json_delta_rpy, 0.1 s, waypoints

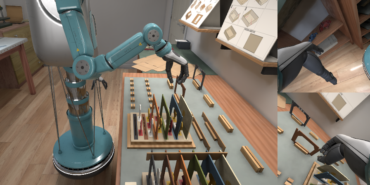R 457 -457 1005, 7 -2 -100, 98 -17 7, 15, tips 15 32 125, 21 61 125, 4 62 126. L 144 310 581, -1 0 -100, -100 0 1, 96, tips 15 12 123, 21 -106 124, 4 -106 125. Base. Camera 137 -1080 1317, 22 84 -49, 97 -22 5

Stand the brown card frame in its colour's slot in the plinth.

{"right": {"position": {"x": 50.1, "y": 50.6, "z": 0.1}, "rotation": {"roll": -0.9, "pitch": -0.6, "yaw": 0.6}, "thumb": {"thumb_x": -0.6, "thumb_y": 0.2, "thumb_z": 0.0}, "index": {"index_x": 0.0, "index_y": 0.7, "index_z": 0.0}, "middle": {"middle_x": 0.0, "middle_y": 0.1, "middle_z": 0.0}}, "left": {"position": {"x": -0.5, "y": 0.0, "z": 0.8}, "rotation": {"roll": 0.0, "pitch": -0.6, "yaw": 0.1}}, "base": {"forward": 0.1, "left": 0.3, "turn_left": 0.0}}
